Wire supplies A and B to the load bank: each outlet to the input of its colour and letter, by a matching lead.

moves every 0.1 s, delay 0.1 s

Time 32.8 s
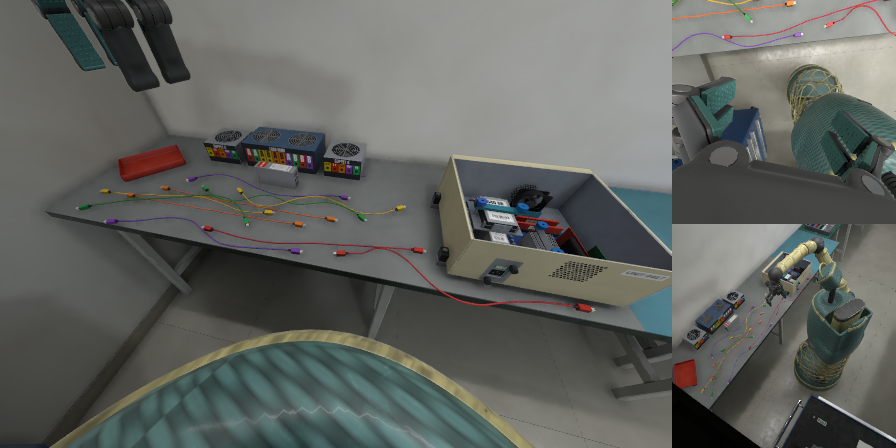C546 R447517319500600500580500440112e559473278 E535546

hold
B500500502
B500500506
B500500511
B500500517
B500500523
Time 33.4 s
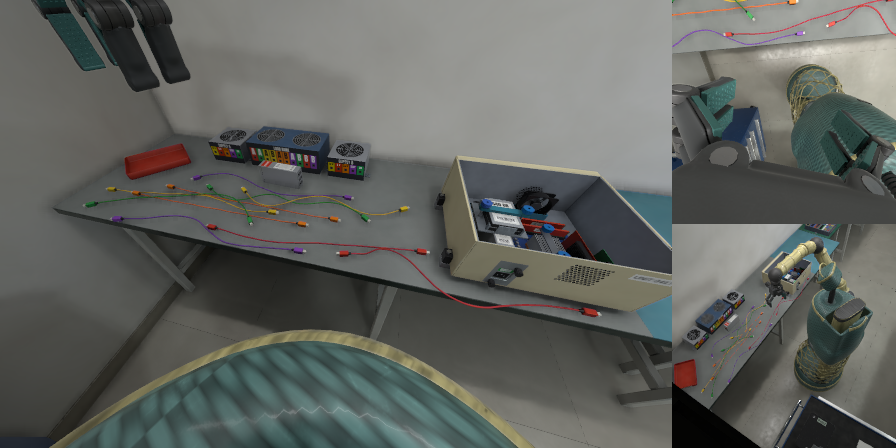C546 R447517319500600500580500440112e559473277 E535546

R499500500 B500500529
B500500534
B500500539
B500500544
B500500549
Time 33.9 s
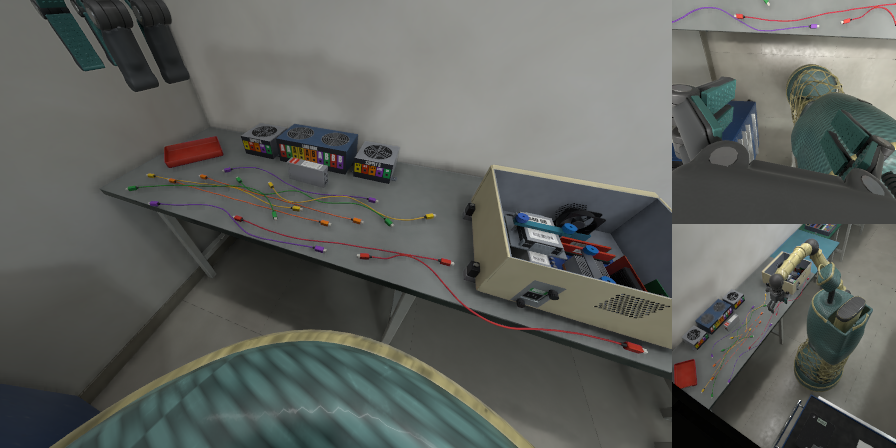C546 R447517319500600500580500440112e560473277 E535546

B500500553
R499500499 B500500557
B500500562
B500500566
B500500569
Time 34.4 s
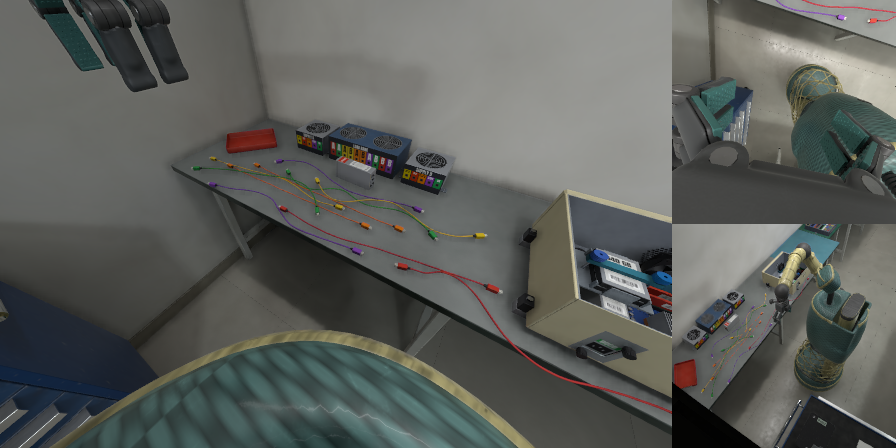C546 R447517319500600500580500440112e560473276 E535546

B500500572
B500500576
B500500578
B500500580
B500500582
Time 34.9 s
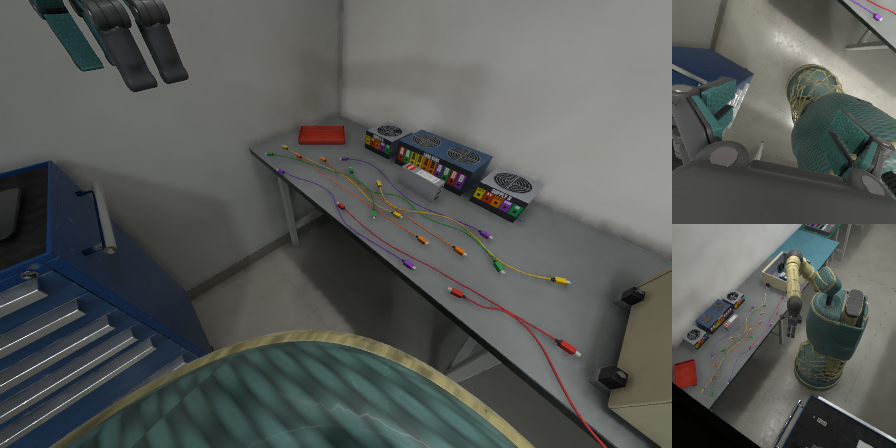C546 R447517319500600500580500440112e561473276 E535546

B500500583
B500500583
B500500585
B500500585
B500500585
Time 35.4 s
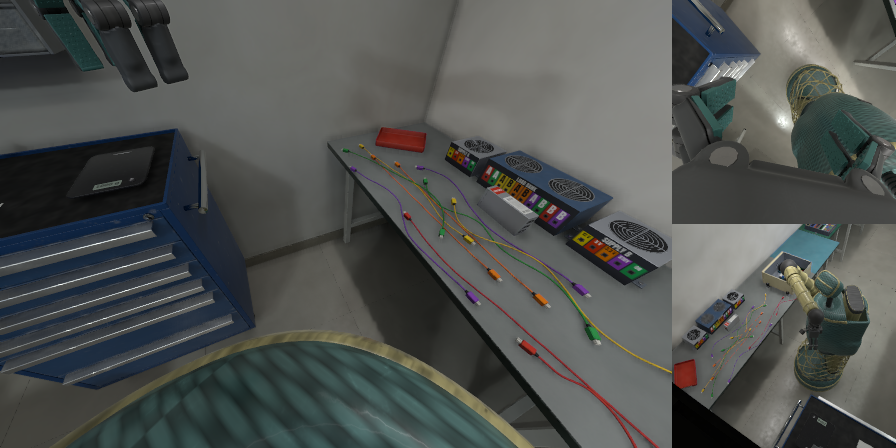C546 R447517319500600500580500440112e561473276 E535546

B500500583
B500500583
B500500582
B500500580
B500500578
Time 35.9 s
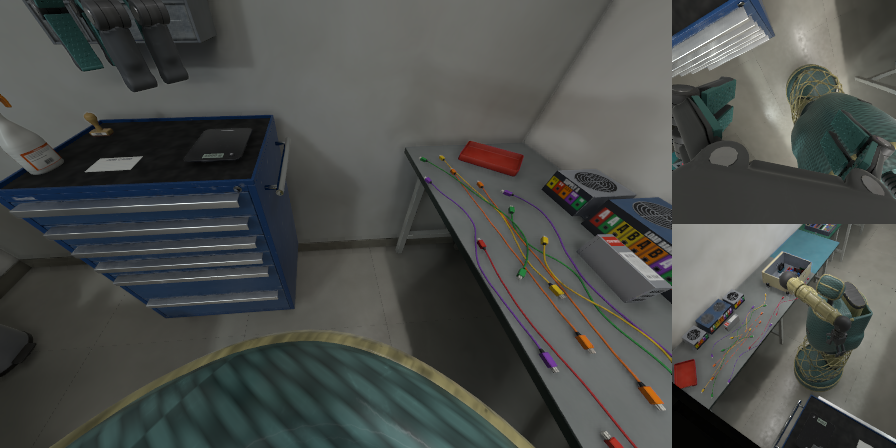C546 R447517319500600500580500440112e561473276 E535546

B500500576
B500500573
B500500569
B500500566
B500500563
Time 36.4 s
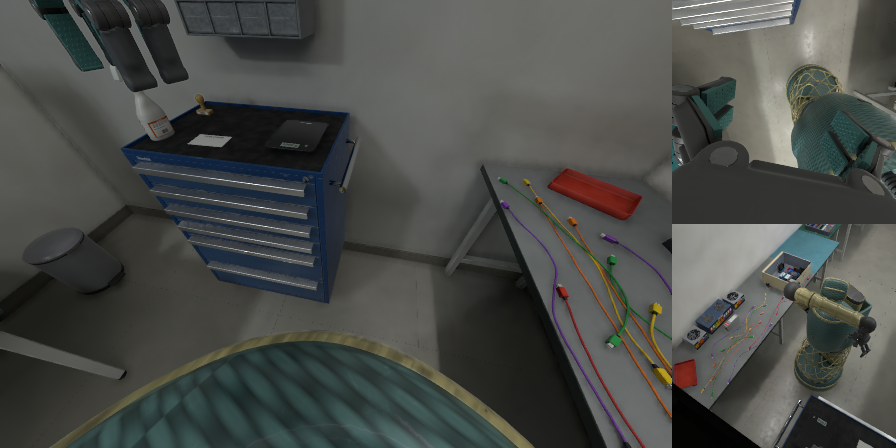C546 R447517319500600500580500440112e560473276 E535546

B500500559
B500500554
B500500549
B500500544
B500500540
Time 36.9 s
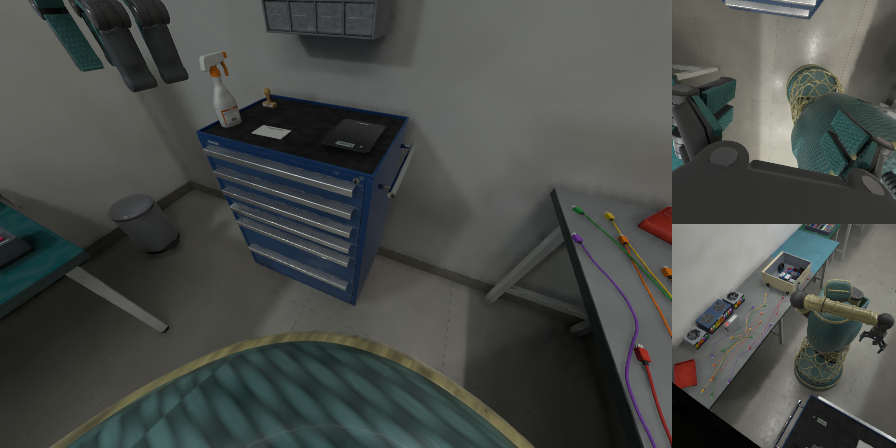C546 R447517319500600500580500440112e559473278 E535546

B500500535
R501500500 B500500529
B500500524
B500500518
B500500513
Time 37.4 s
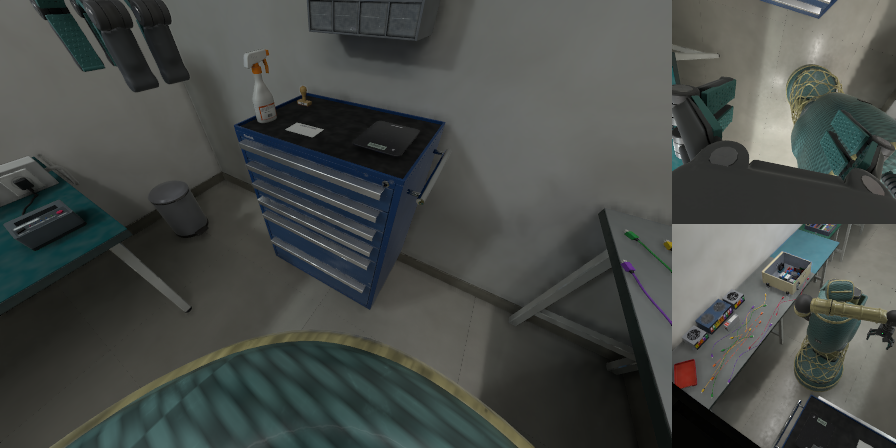C546 R447517319500600500580500440112e559473277 E535546

B500500507
B503500502
B511500500
R501500502 B523500500
B536500500
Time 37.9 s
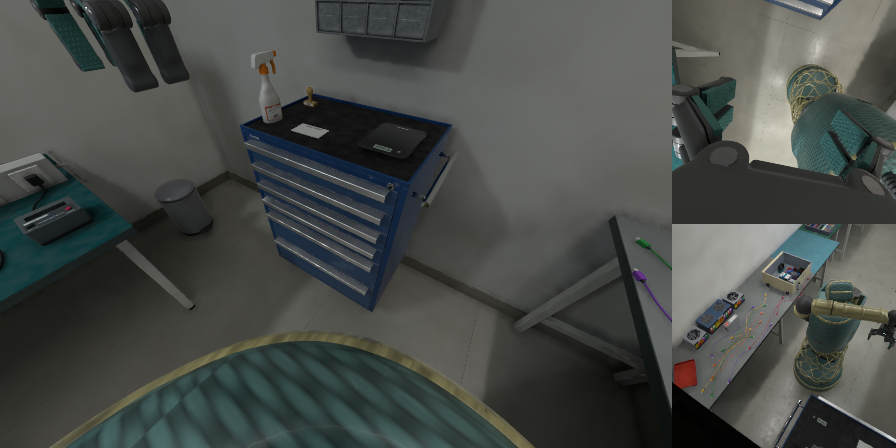C546 R447517319500600500580500440112e559473277 E535546

B547500499
B555500500
R501500500 B560500500
B561500500
B561500500
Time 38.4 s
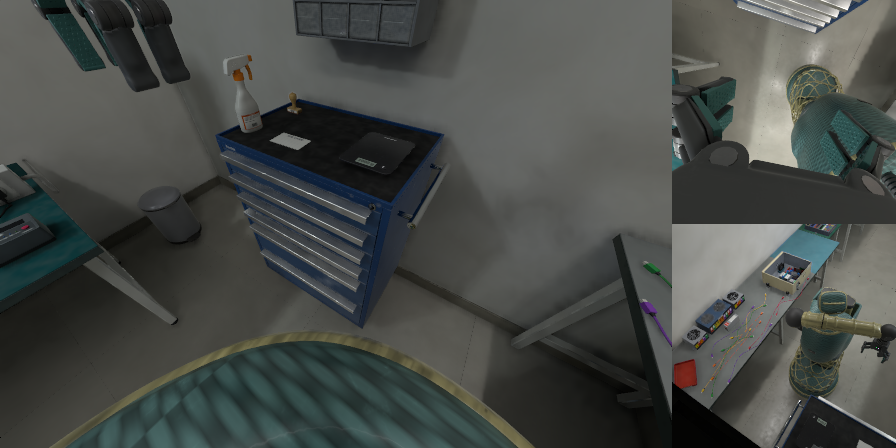C546 R447517319500600500580500440112e557473275 E535546

B557500500
B549500500
B539500501
B528500501
B515500500
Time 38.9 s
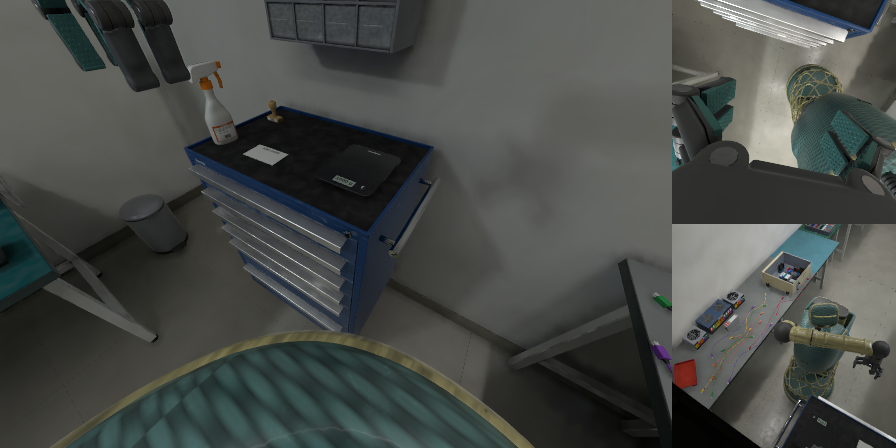C546 R447517319500600500580500440112e558473276 E535546

B504500497
B500500488
B499500477
B499500466
B500500456
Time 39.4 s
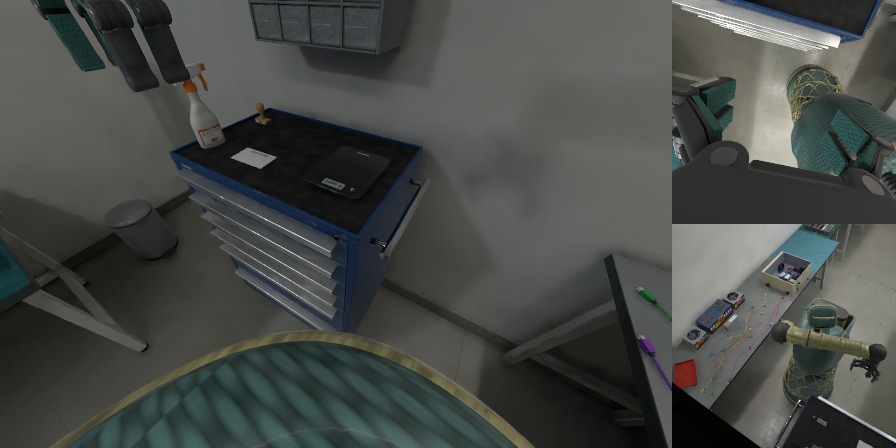C546 R447517319500600500580500440112e558473279 E535546

R500499499 B500500446
B499500439
R501500500 B499500432
B500500427
R501500500 B500500424
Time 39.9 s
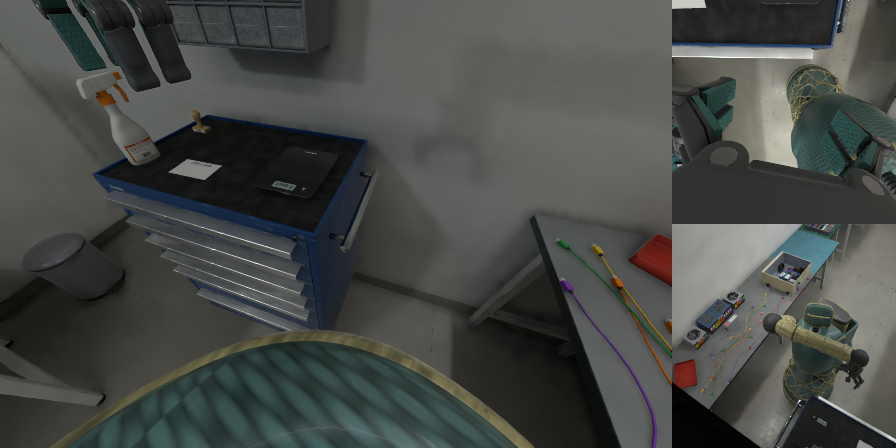C546 R447517320500600500580500440112e558473280 E535546

B500500423
B500500423
B500500425
B500500429
B500500434
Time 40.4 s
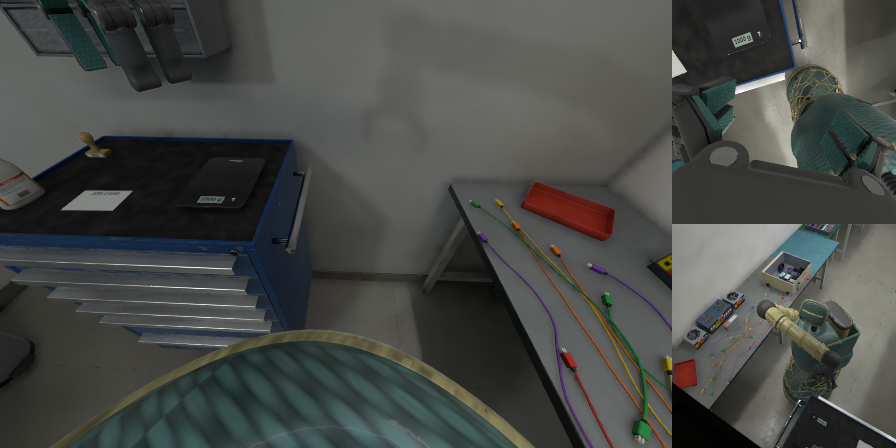C546 R447517320500600500580500440112e558473280 E535546

B500500441
B500500450
R499500500 B500500459
B500500469
B500500480
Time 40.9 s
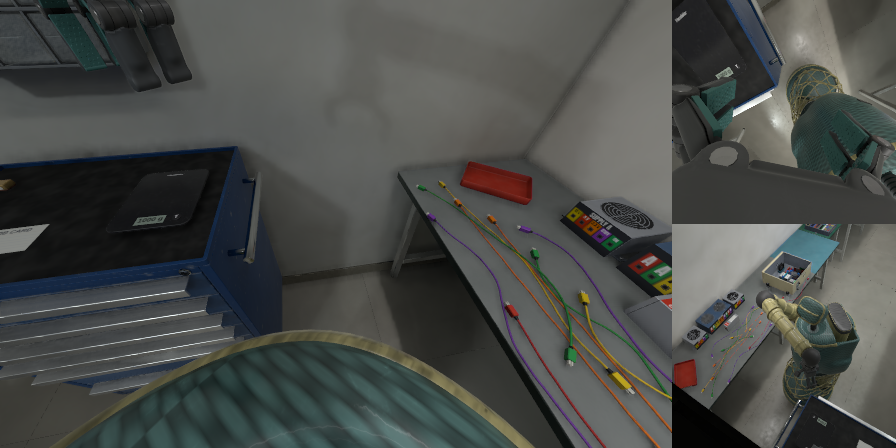C546 R447517320500600500580500440112e559473279 E535546

R499500500
hold
R499500500
hold
hold
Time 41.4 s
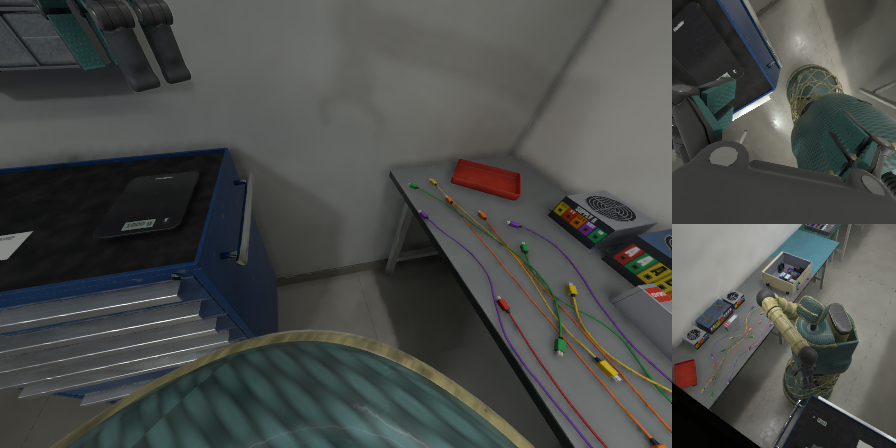C546 R447517320500600500580500440112e559473278 E535546

E494500
E474500
E443500
E410500
E382500
E364500
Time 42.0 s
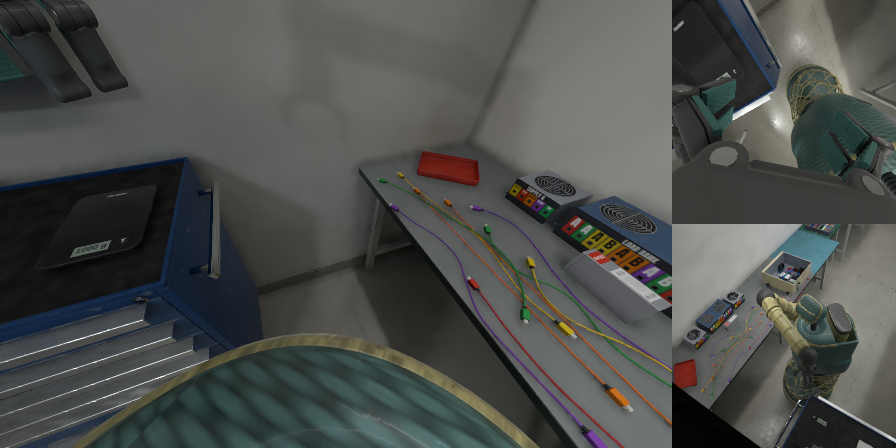C546 R430517307500600500591500458112e548473289 E524546

E358500
E366500
E386500
E417500
hold
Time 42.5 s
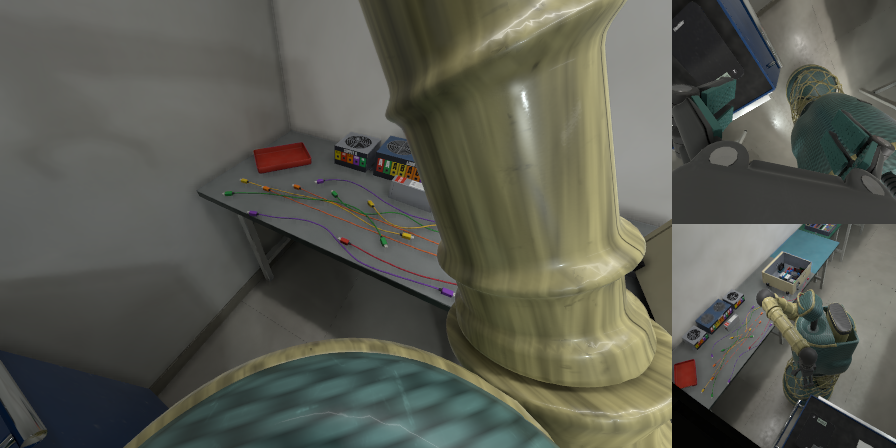C546 R395517242500600500596500528112e496473306 E483546

hold
hold
hold
hold
hold
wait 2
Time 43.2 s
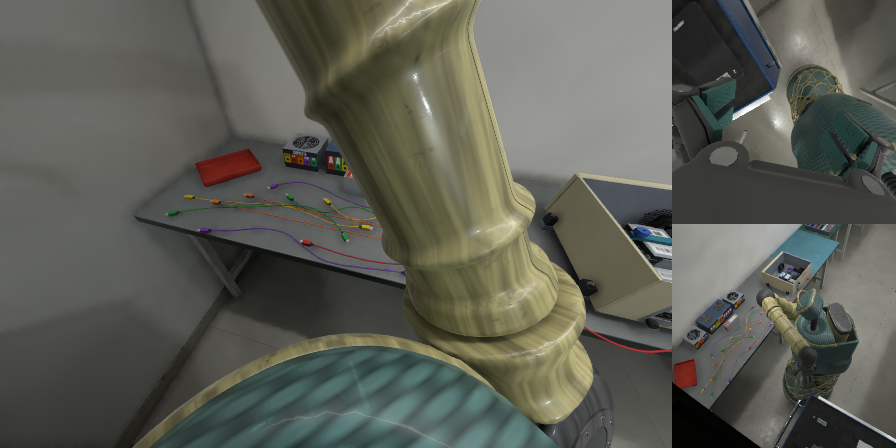C546 R394517225500600500590500543112e484473305 E473546

hold
R499501501500501501500
R498503502500501502500
R497504503500502502500
R495505503500502503500e505497500
R494506504500503504500e507496500
R494507505500503505500e508496502
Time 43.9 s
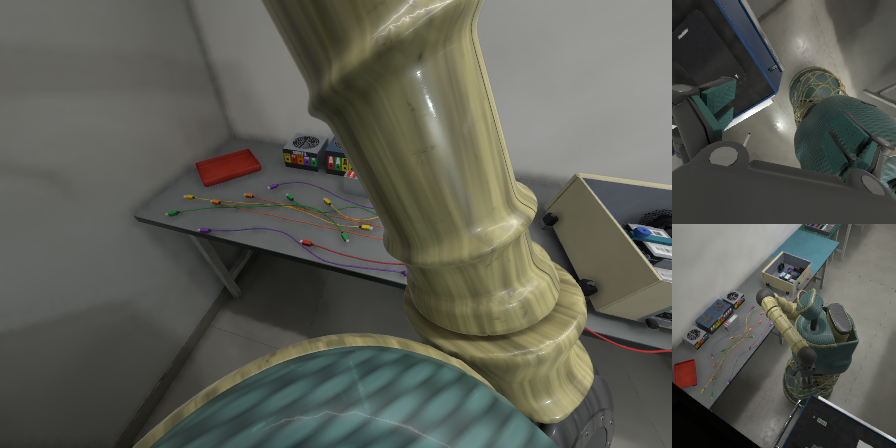C546 R393519226497600500591503541112e485472305 E473546

R493508507500503505500e509496502
R492509509500504506500e510495502
R492510510499505507500e511495503
R492510511499505507500e512495504
R490510513500505508500e513495503
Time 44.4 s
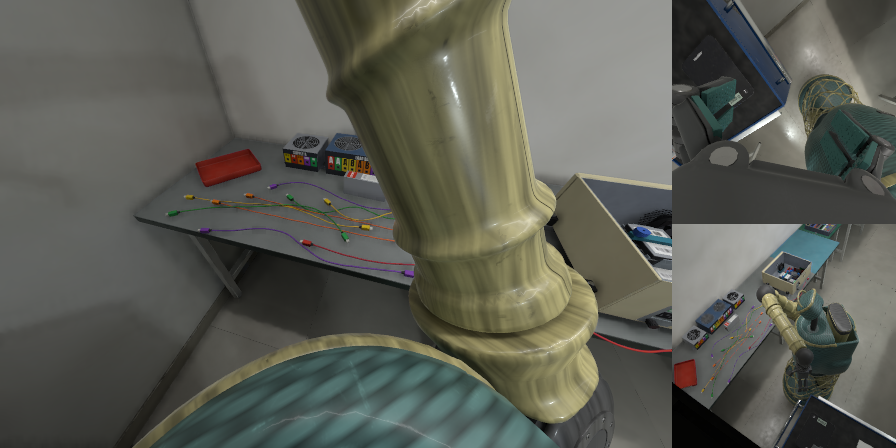C546 R389524230486599500593513534112e490470306 E473546

R490511513500505509500e514494503
R490512515499505509500e516494503
R491512517498505509500e518493503
R491511519498505510500e519493504
R491511520498505511500e520493504
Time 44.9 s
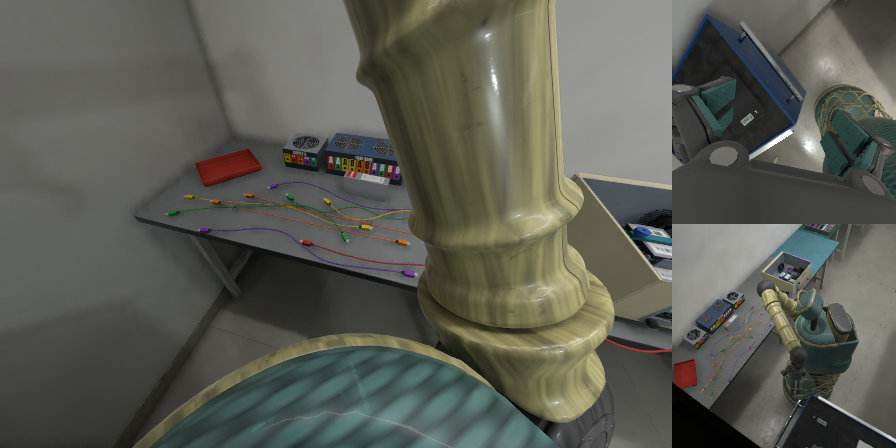C546 R383530238471596501593528525112e498467308 E473546

R492511521498504511500e521494503
R494511522498504511500e522494503
R495510522497504511500e523493504
R497510523496504511500e524493503
R500510524496503511500e526493503
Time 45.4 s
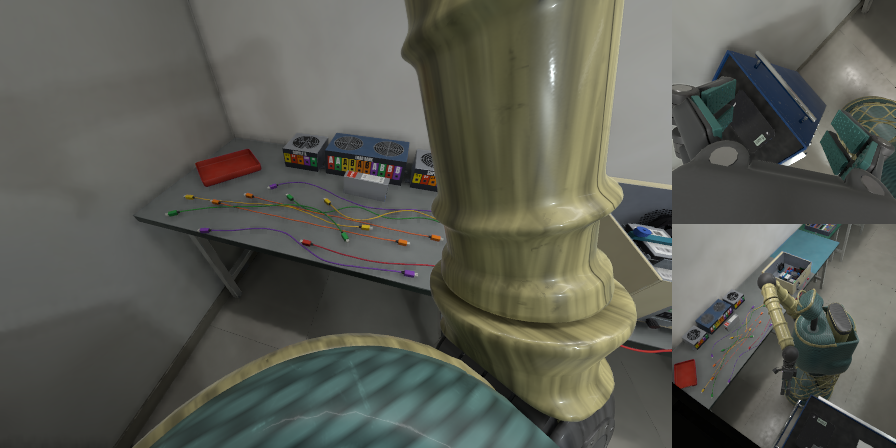C546 R379536250452588500587548515112e509463310 E473546

R502510524495502511500e527494503
R504509523494502511500e527495503
R507508523494501511500e528495503
R511508522494501511500
R513506521493500511500
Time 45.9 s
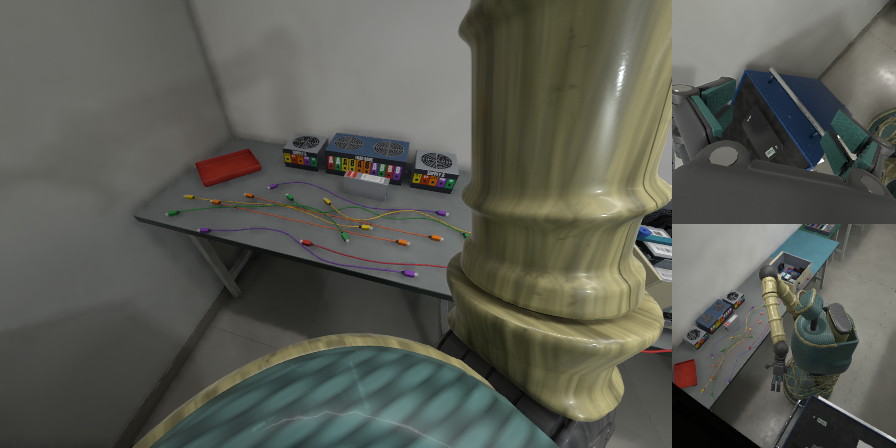C546 R381542265433574494573568505112e527460311 E473546

R515504521492499511500
R516501524493498512500
R517495525494496513500
R517487527497493514500
R514483531501492514500e533505510
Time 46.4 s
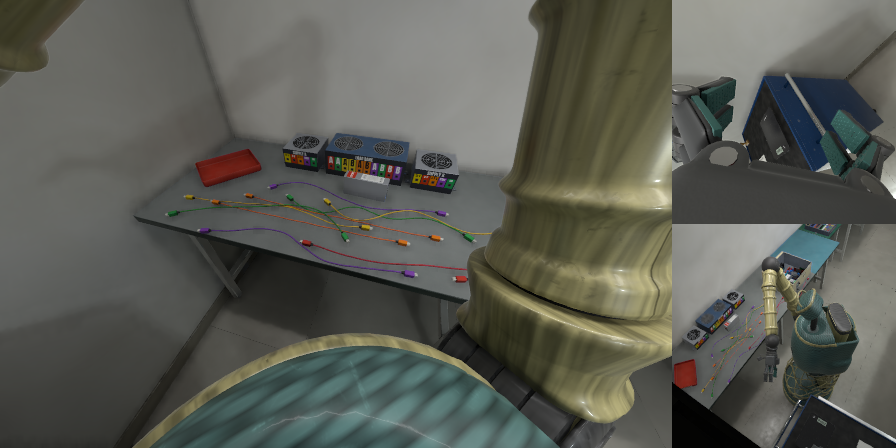C546 R389542276419557484557582499112e541459313 E473546

R510481532505492513500e528505508
R508480529507491512500e524505508
R508481530509491510500e521505508
R510484531510492509500e520505508
R512487531511492508500e520506508
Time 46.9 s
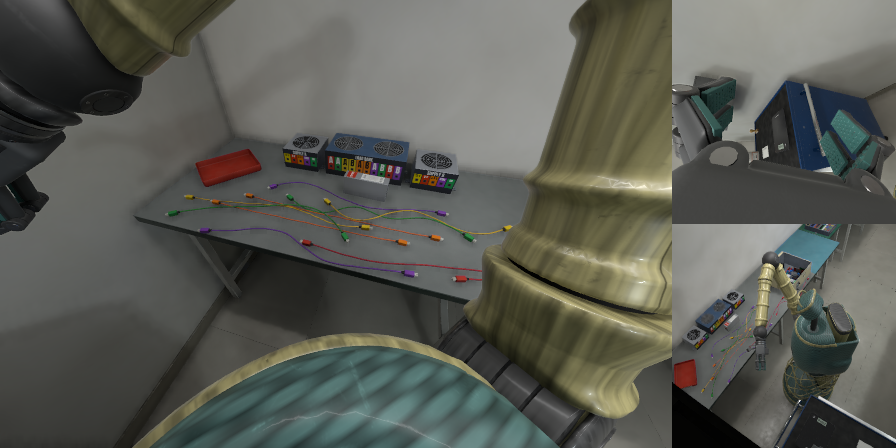C546 R396532293412538473536592515112e557461318 E473546

R514490530511491507500e520507508
R516494530511491505500e520508508
R519498530512492504500e520508508
R522502530512492502500e520507507
R524505531512491501500e519508506
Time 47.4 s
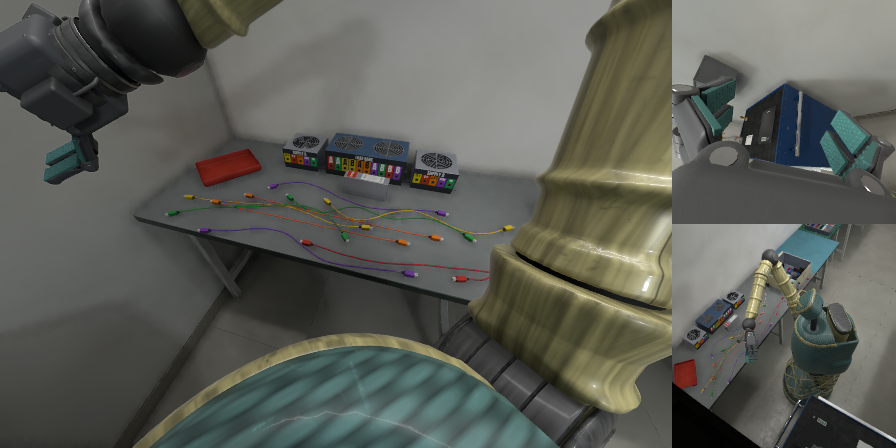C546 R405528310412535467520590540112e568466322 E473546

R525509532512492499500e518508505
R527513532511492498500e518508505
R529516532511492497500e518508505
R531519533512493495500e518508504
R533521533512494494500e518507503
